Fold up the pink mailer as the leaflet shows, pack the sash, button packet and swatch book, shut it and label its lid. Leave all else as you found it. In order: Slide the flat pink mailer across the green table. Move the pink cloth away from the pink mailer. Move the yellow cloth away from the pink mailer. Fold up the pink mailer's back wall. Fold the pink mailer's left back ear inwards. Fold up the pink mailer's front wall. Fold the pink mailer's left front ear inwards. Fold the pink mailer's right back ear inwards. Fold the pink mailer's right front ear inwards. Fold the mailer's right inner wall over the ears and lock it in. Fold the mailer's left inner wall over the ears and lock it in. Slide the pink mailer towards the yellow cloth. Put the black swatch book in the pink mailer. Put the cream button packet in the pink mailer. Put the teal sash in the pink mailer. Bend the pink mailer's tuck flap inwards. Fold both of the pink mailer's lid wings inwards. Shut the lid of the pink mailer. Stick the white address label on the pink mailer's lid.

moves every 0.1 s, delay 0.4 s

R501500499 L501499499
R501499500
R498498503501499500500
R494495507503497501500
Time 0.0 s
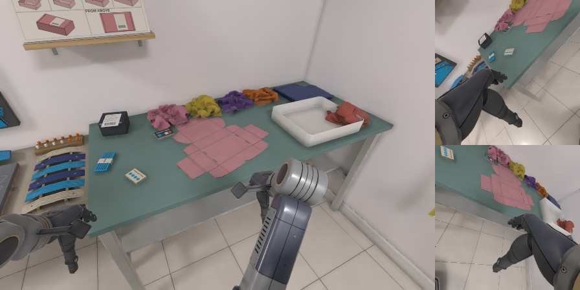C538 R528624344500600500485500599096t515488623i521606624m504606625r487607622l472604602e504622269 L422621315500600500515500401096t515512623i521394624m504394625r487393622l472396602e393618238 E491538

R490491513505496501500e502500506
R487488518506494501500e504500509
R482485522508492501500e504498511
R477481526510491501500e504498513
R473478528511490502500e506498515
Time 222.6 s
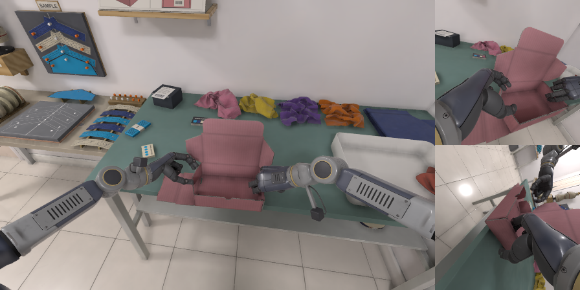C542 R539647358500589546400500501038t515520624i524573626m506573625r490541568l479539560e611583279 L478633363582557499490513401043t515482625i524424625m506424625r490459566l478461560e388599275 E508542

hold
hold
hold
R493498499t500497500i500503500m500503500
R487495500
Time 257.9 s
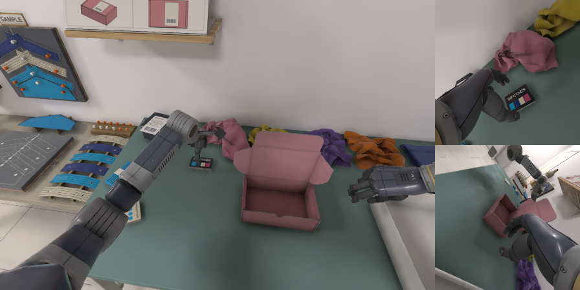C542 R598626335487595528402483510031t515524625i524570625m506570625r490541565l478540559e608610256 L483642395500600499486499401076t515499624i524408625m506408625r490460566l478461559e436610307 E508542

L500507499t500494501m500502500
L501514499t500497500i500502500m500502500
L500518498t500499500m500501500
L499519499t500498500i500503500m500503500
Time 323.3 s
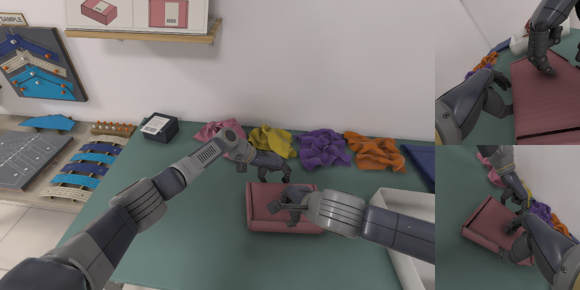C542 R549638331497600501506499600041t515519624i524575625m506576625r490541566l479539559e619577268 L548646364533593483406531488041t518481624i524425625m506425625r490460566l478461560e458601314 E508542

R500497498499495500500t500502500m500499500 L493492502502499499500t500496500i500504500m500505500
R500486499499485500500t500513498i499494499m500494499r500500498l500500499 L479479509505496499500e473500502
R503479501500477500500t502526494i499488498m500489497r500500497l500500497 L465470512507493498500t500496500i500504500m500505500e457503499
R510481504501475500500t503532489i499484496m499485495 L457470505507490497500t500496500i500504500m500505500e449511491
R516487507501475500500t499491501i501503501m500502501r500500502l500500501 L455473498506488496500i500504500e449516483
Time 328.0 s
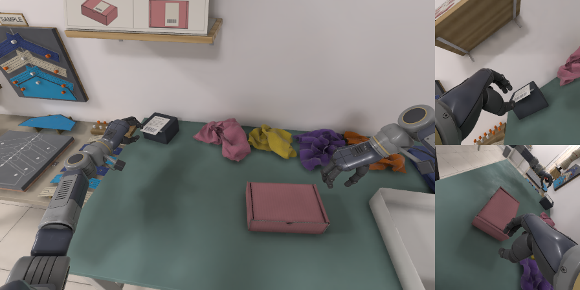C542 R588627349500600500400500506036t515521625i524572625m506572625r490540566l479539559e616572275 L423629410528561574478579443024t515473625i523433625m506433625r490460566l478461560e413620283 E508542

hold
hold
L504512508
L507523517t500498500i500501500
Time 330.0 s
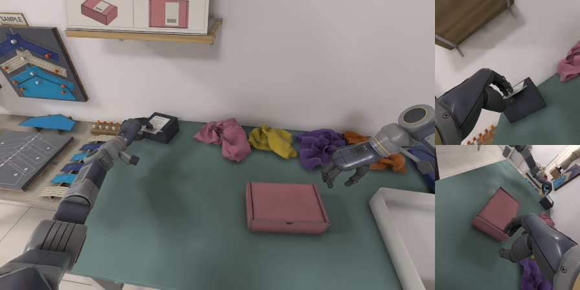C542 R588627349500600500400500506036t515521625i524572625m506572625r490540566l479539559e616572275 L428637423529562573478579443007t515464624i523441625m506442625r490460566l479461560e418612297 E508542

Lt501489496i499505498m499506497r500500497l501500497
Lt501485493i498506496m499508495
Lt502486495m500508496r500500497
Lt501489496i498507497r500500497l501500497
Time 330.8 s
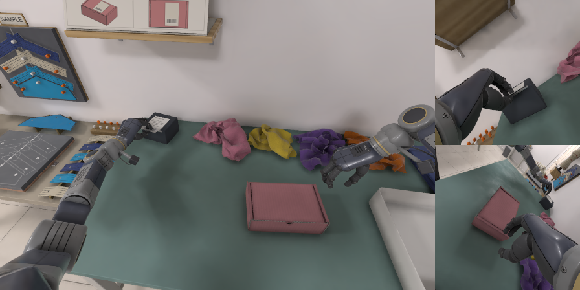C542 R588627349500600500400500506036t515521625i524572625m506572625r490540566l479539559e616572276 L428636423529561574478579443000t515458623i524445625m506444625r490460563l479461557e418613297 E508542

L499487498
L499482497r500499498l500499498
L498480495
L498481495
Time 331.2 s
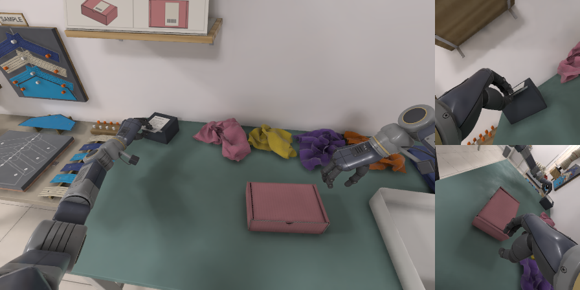C542 R588627349500600500400500506036t515521625i524572625m506572625r490540566l479539559e616572275 L428636423529561574478579443000t515458623i523445625m507445625r490460560l479461554e418613297 E508542

L498482495m499506497r499499499l500499499
L499483495
L498482493
L497477481r500498499l500499499e480498483
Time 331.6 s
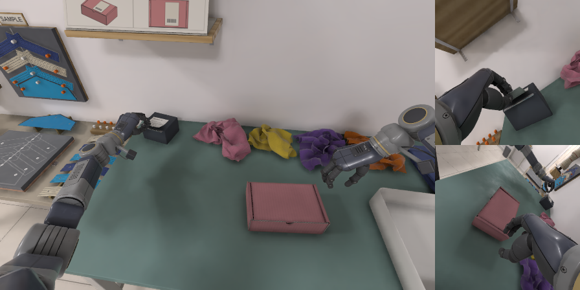C542 R588627349500600500400500506036t515521625i524572625m506572625r490540566l479539559e616572275 L428629422529562573478579443000t515458623i523446625m507447625r491460558l479460552e415613295 E508542

L499473468e473500470
L512481463501498500500e477504467
L528490464501497500500
L538495466501498500500
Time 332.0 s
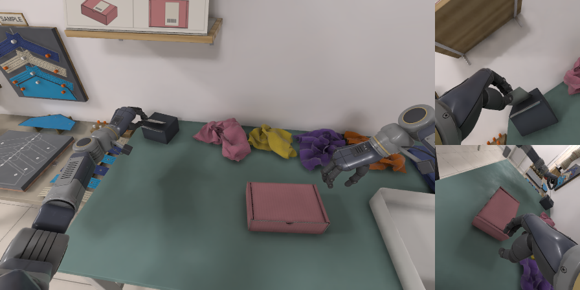C542 R588627349500600500400500506036t515521625i524572625m506572625r490540566l479539559e616572275 L427621419528562573478579442000t515458623i523446625m507447625r490459557l478459551e410612292 E508542

L540496468502498499500
L540497469502498499500e475474493
L539499469501498500500e476467502
L538501468501497500500
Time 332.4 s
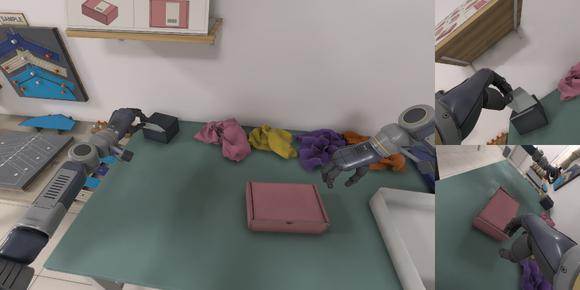C542 R588627349500600500400500506036t515521625i524572625m506572625r490540566l479539559e616572276 L435614404526561575479579443000t515458623i523446625m507447625r490457556l478458550e400613278 E508542

L538501468501497500500
L538500469501497500500
L538499469501497500500
L539499469501497500500
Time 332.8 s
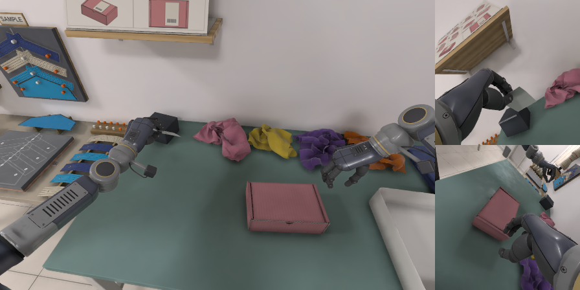C542 R588627349500600500400500506036t515521625i524572625m506572625r490540566l479539559e616572276 L452614391523559577482581444000t515458623i523446625m507447625r490457556l478458550e390603273 E508542

L538499469501497500500
L538499469501497499500
L538499468501497499500
L538499468501497500500
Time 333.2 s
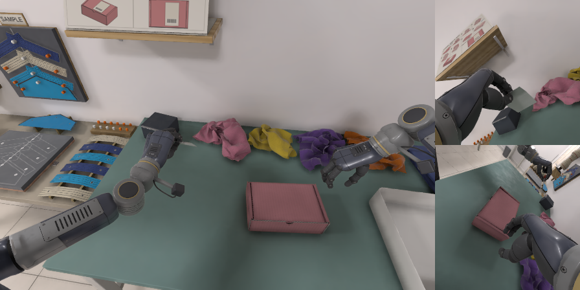C542 R588627349500600500400500506036t515521625i524572625m506572625r490540566l479539559e616572276 L469614377520557580485582445000t515458623i523446625m507447625r490457556l478458550e390601276 E508542

L538499469502497500500
L538499469502497500500
L538499469501497500500
L540499472501497500500e544522507
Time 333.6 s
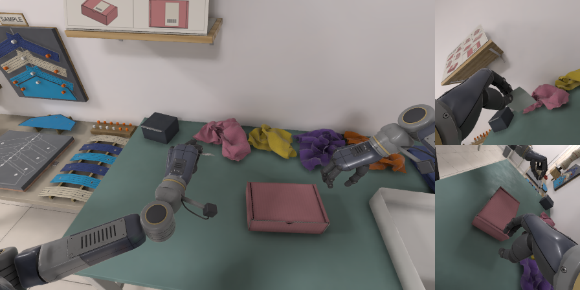C542 R588627349500600500400500506036t515521625i524572625m506572625r490540566l479539559e616572276 L486613363516556581489583445000t515458623i523446625m507447625r490457556l478458550e398610280 E508542

L541499474502497499500e548519506
L543500479502497499500e551516505
L546502484502498500500e552509508
L548503489502498500500e553500515
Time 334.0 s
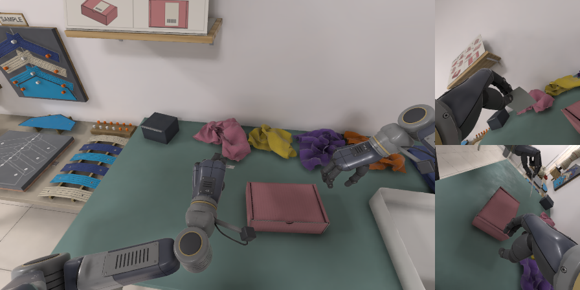C542 R588627349500600500400500506036t515521625i524572625m506572625r490540566l479539559e616572276 L503613350512555583491584446000t515458623i523446625m507447625r490457556l478458550e414621283 E508542

L549502492501498500500e553493519
L549501494501498499500e554488518
L549501494502498499500e554484514
L549501493502498499500e554482508
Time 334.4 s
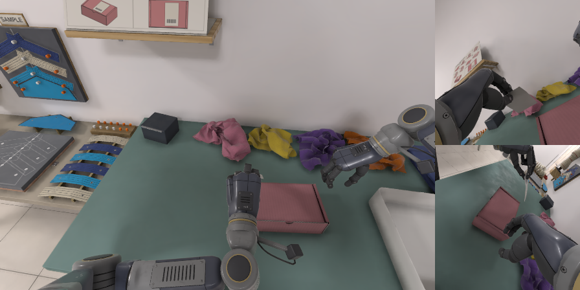C542 R588627349500600500400500506036t515521625i524572625m506572625r490540566l479539559e615572276 L523614343508552585494585448000t515458623i523446625m507447625r490457556l478458550e437628286 E508542

L546502493501498499500e550482502
L528507495
L508510497500500500500
L498507498
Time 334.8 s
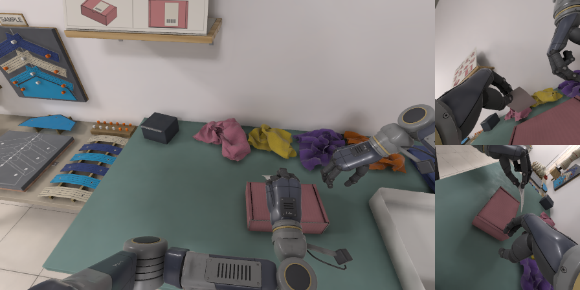C542 R588627349500600500400500506036t515521625i524572625m506572625r490540566l479539559e615572276 L544615341505550586497586450000t515458623i523446625m507447625r490457556l478458550e460624293 E508542

hold
hold
hold
L499506502
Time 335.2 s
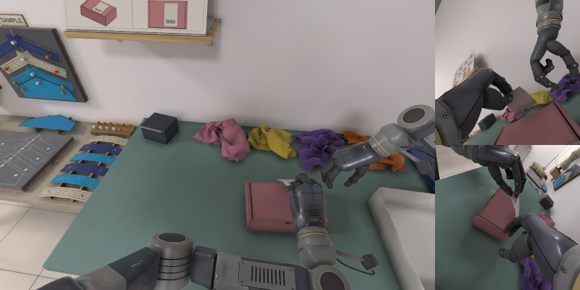C542 R587627349500600500400500506036t515521625i524572625m506572625r490540566l479539559e615572276 L554618339503550586498587450000t515458623i523446625m507447625r490457556l478458550e474619293 E508542

R496500499 L498511504500501500500
R482502500 L498512503
R467503501 L499511499
R460504501e495503507 L499510493
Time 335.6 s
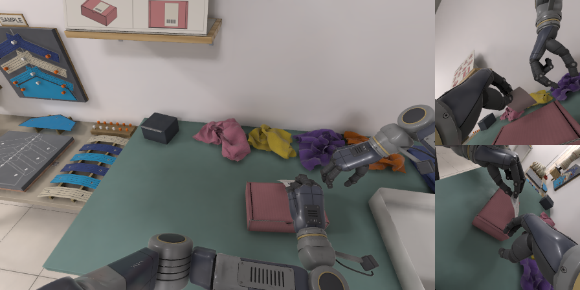C542 R588627349500600500400500506036t515521625i524572625m506572625r490540566l479539559e615572276 L554619339504550586498587450000t515458623i523446625m507447625r490457556l478458550e474620293 E508542

R460505500e495501507 L498511489
R461506500500499500500e493502509 L498512488
R461507500 L499513488
R463511499 L499513489
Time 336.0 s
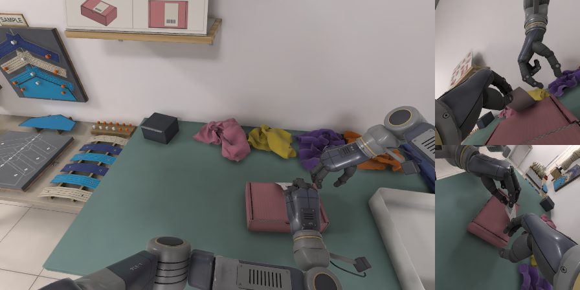C542 R578628350500600500400500505036t515521625i524572625m506572625r490540566l479539559e614574276 L554624340504550586497586450000t515458623i523446625m507447625r490457556l478458550e473621292 E508542

R467515497 L498513490e501501497
R479515497 L498508494
R492512498
R499511499
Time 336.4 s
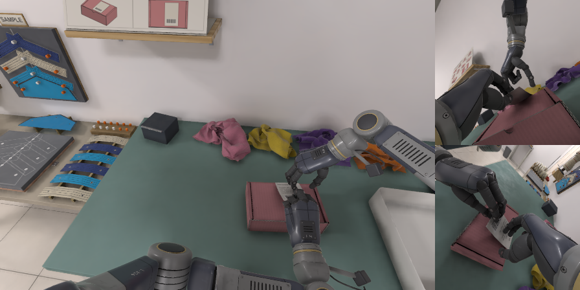C542 R561632350501600500400501505036t515521625i524572625m506572625r490540566l479539559e612574280 L554630335504550586497587450000t515458623i523446625m507447625r490457556l478458550e473623289 E508542

R501513499 Lt501493498i500504499m499505498
R502513499i500503501 Lt500497499i500501499m500501499
R502513499 Lt500500499i500499500m500499500
Ri500504502 Lt499500499i500497500m500497500
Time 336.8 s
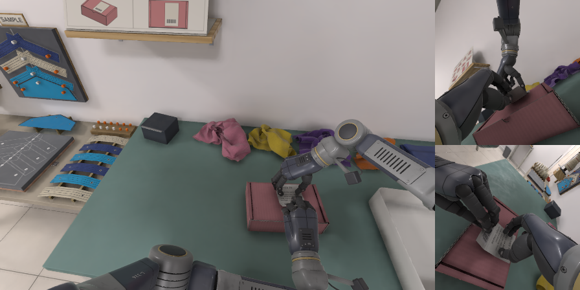C542 R554637350500600500400500505035t515521625i524571625m506572625r490540566l479539559e610578282 L554633334504550586497586450000t515458624i523446625m506447625r490457556l478458550e473623288 E508542

Lt499501499i500495500m500496500
Lt499502499i500495500m500495500
Ri499505501m500500501 Lt499507499i500492500m500491500r500500503l500502504
Lt500507499i500493501m500492501r500501504l500501503
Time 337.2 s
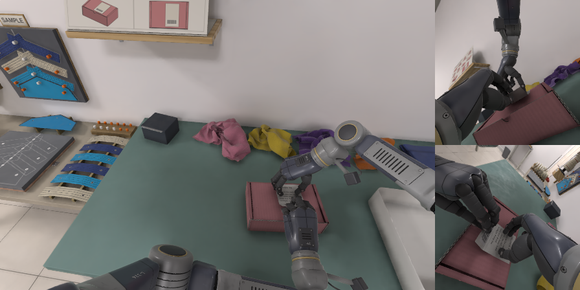C542 R554637350499600500400499505035t515521624i524571624m506572625r490540566l479539559e609579283 L554633334504550586497586450000t516461624i523446624m506447624r490457556l478458550e474623289 E508542

Ri499506501 Lt500507500i501495501r500502507l501502506
Ll501501502
Rm500501501 L500499499r500500503l501502503
Ri500505501 L499498494i500499500r500500502l501501503
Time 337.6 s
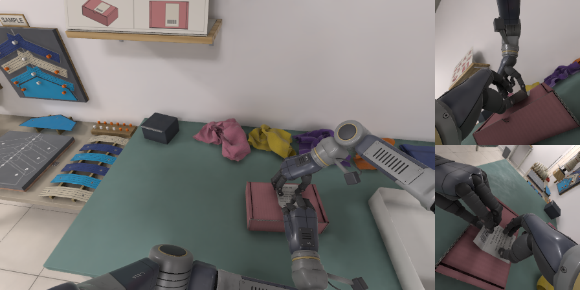C542 R554637350500600500400500505035t515521624i524570625m506572625r490540566l479539559e609579283 L554633334504550586497587450014t515469624i523439624m506439624r490457557l478459552e474623289 E508542

Ri500506501 L499497488t500499499r500500502
L499495481t499496499l500500502
Ri500506501 L499492475t499495499r500500502
Ri500504501 L500491468t500493498r500501501l500499501
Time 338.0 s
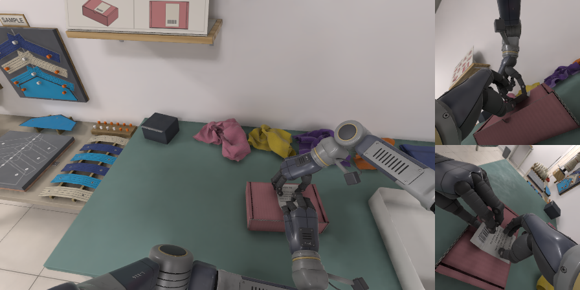C542 R554637351500600500400500505036t515521624i523572625m506572625r490540566l479539559e609579283 L554633334504550586497587450024t515475625i524436625m506436625r490459563l479461556e474623289 E508542

Rt494500500 L500490465t500492498e503507487
Rt492499500i500501500m500503501e499503501 L501491473t500490497e502506488
Rt492498500i499500500 Lt500497500
Rt493498500i500498500m500502501 L499501502t500501501
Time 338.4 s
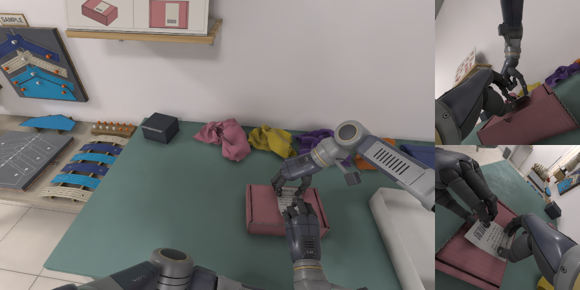C542 R554637349500600499400500504036t520522624i524575626m507571625r490540566l479539559e610579282 L553632328503550587498587450027t515478625i524435625m506436625r490459565l479461559e474624287 E508542

Rt493497500i500497500
R502513501500500499500t498503500m500499500r500500499
Rt500509499i499494499m500496499r500500497l500501498
R503513501t501516497i499491498m500493498l501500497 L500501502
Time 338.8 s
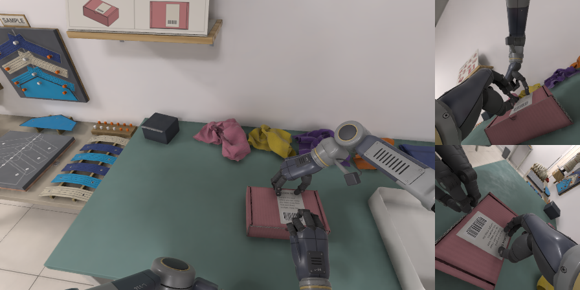C542 R554637351499600500400499505037t517523624i524577626m506572625r490540566l479539559e610579284 L553629320504550587497587450019t515469623i524435625m506436625r490460566l479461559e475626284 E508542

Ri498490498r500500497l501501497 L500501503
R501513500t500513497r500500497l501501497
Rt500504500i499495500m500501501
Rt499496501m500503501r500500497l500500498
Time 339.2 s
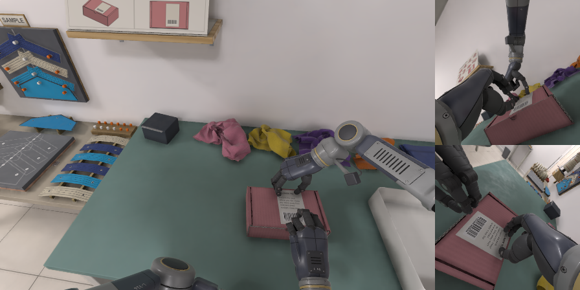C542 R554637351499600500400499505035t516523624i524577626m506570624r490540564l478539558e610579283 L553629320504550586497587450020t515471624i524435625m506436625r490460566l479461559e475626284 E508542

Rt499492502i500499501m500504501r500500497l500500498
R504507500t499490502i500500501m500505501 L493497499
R504499499i500501502m500505502r499501499 L479491496e477513490
R503494492t499491502i500501501r499501501l500500501 L468488497
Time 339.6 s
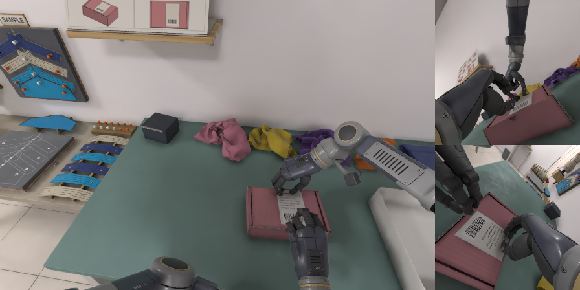C542 R554638350498600500400498505017t516535621i524570624m506565623r490540561l479540555e610579283 L553630321504550586498587450020t515471624i524435625m506436625r490460566l479461559e475626284 E508542

R500493478t500495501r500501503l500500502 L463488501
R498498474t500495501i500501500m500502500r500498504l501498504e513497483 L462490505
R499508484r500498504 L462492508
R499510494m500501500r500499503l501498503 L465493510501500500500e463511473
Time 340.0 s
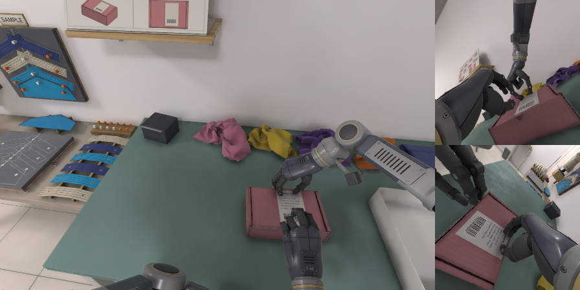C542 R554637349499600500400499505029t515527623i524571625m506570625r490541559l479540553e609578282 L547627319504551586497586449021t515471624i524435625m506436625r490460566l479461559e470629281 E508542

R499501498i500501500r500500502l500500502 L470495510e471510466
R500497498 L474496509e479510442
R500494494m500501501r500501502 L477494508500500499500e494506415
R499494487l500501501 L479494505e508497411
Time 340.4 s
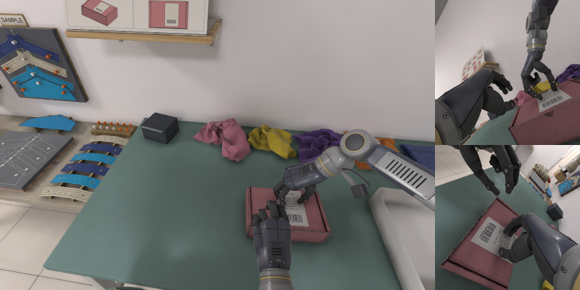C542 R554637342500600501400500505035t515522624i524571625m506572625r490539563l479538557e614578276 L531623322504550586497586450021t515471624i524435625m506436625r490460566l479461559e453635274 E508542

R498496483 L480496504501500500500e509492438
R499498483 L481498505
R499506488 L486499505
R498514494 L493500502
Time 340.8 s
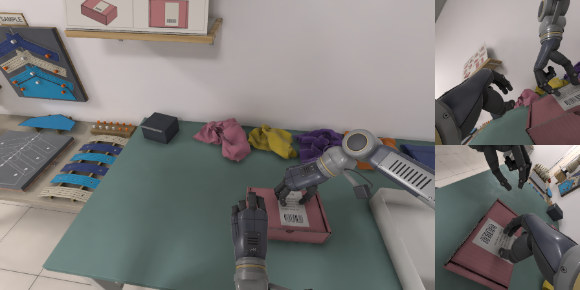C542 R554636339500600500400500505036t515521624i524572625m506573625r490540565l479539559e615577275 L520620326505551586498586449021t515471624i524435625m506436625r490460566l479461559e444639247 E508542

R498505498
R501490499e501493501
R509479499e504488497
R520472499e507484492
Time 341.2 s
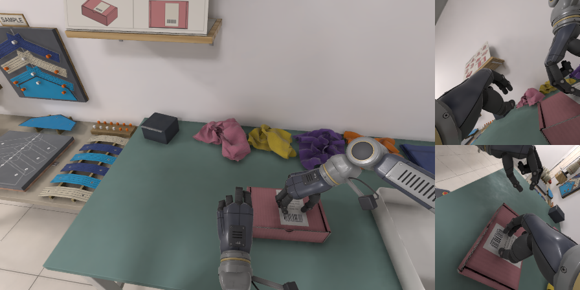C542 R554637334500600500400500505036t515521624i524572625m506573626r490540566l479539560e618578271 L514620328505550586497587450021t515471624i524435625m506436625r490460566l479461559e446636228 E508542

R531476499
R539485500
R541491501e505497489
R542493501e504495492
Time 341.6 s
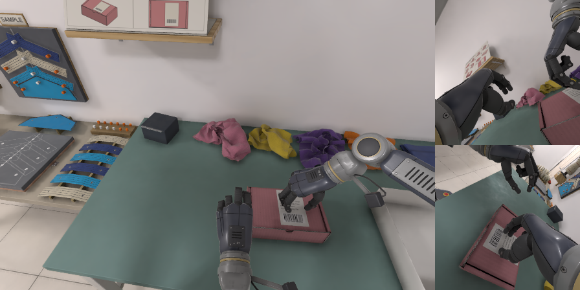C542 R557632333500600500400500505036t515521624i524572625m506573626r490540566l479539560e619576269 L514620328505550587497587450021t515471624i524435625m506436625r490460566l479461559e446636228 E508542

R542493501e503495494
R541493500e502496497
R528495500e501496498
R511498499
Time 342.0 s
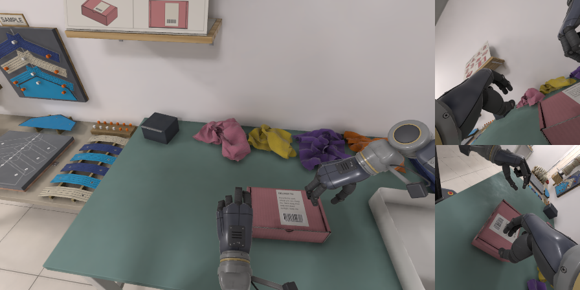C542 R574625334500600500400500505036t515521624i524572625m506573626r490540566l479539560e622573264 L513620328505550587497587450021t515471624i524435625m506436625r490460566l479461559e446636228 E508542

R500499499
hold
hold
hold
